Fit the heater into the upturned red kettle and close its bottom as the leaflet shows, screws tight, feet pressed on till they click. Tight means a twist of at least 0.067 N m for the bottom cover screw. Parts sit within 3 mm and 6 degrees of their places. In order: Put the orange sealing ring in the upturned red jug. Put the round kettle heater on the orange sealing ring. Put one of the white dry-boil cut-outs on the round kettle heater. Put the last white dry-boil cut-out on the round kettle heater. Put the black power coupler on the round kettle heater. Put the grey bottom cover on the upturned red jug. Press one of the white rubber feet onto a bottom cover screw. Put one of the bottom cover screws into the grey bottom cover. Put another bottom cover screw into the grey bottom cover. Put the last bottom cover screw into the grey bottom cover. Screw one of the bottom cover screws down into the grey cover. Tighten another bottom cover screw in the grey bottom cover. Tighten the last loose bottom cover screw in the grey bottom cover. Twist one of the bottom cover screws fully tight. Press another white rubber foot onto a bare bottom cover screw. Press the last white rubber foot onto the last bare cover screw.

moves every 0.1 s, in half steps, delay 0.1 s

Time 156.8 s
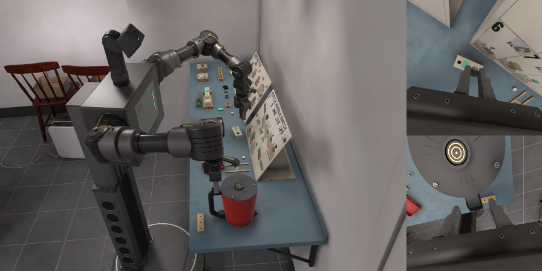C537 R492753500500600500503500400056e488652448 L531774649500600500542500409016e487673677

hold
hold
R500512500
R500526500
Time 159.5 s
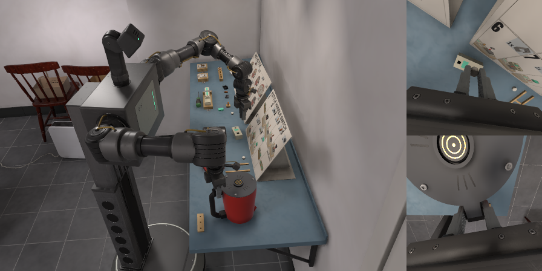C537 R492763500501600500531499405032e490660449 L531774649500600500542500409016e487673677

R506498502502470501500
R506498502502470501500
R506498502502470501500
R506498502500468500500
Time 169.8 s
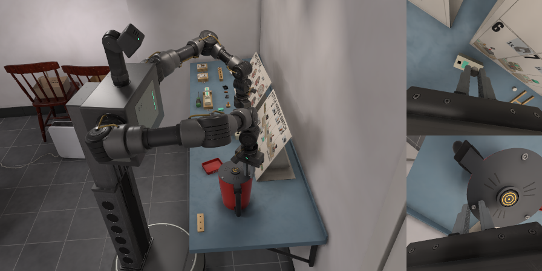C537 R527756517500600500412500547019e494660472 L531774649500600500542500409016e487673677

R500498500500394500500
R498498499500394500500
R500500500500394500500
R501500498500396500500e497486508
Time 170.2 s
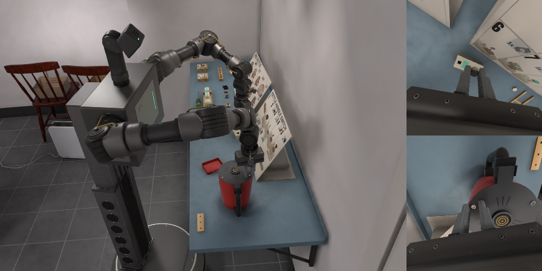C537 R527756517500600500404500471019e493654475 L531774649500600500542500409016e487673677

R500500500500396500500e500498500
R498498499500394500500
R498500499500394500500e499500497
R500500500500396500500e501504496
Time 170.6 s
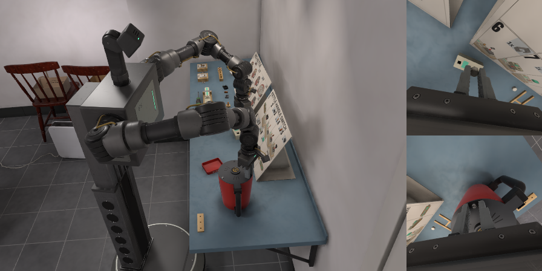C537 R527756517500600500452500412019e493652476 L531774649500600500542500409016e487672677

R500500500500396500500e500500500
R500498500500394500500e500500500
R500500500500394500500e499500497
R500500500500394500500e499500497
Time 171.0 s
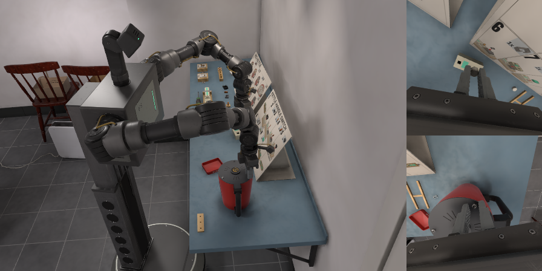C537 R527756517500600500537500407019e493652476 L531774649500600500542500409016e487673677

R500500500500394500500e501504496
R500500500500394500500
R501500498500396500500e498494499
R498500499500394500500e499500497
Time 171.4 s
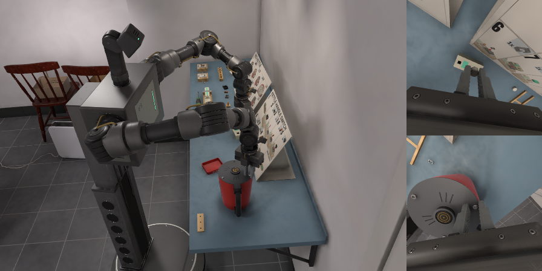C537 R527756517500600500592500460019e493652476 L531774649500600500542500409016e487672677

R498500499500394500500e500500500
R500498500500394500500e500500500
R500498500500394500500
R500500500500396500500
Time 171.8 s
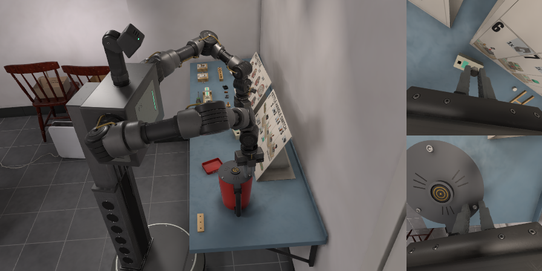C537 R527756517500600500596500528019e493652476 L531774649500600500542500409016e487673677

R500500500500418500500
R498500499500460500500
hold
hold
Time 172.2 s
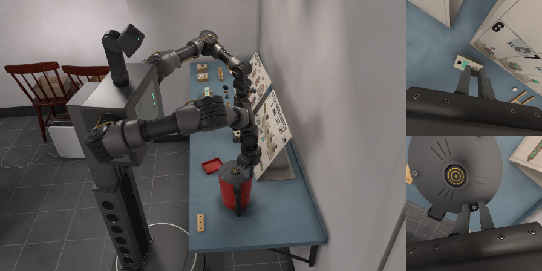C537 R527756517500600500566500575019e492649479 L531774649500600500542500409016e487673677

R500500500
hold
R502500501
R501502498500500500488
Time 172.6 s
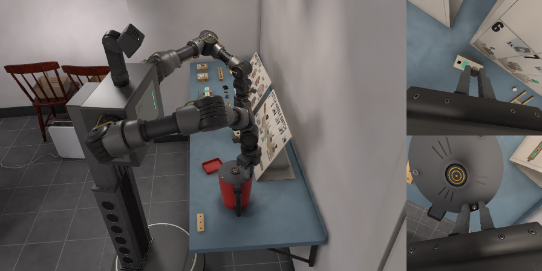C537 R527756517500600500566500575019e492649478 L531774649500600500542500409016e487673677

R501502498
hold
hold
hold
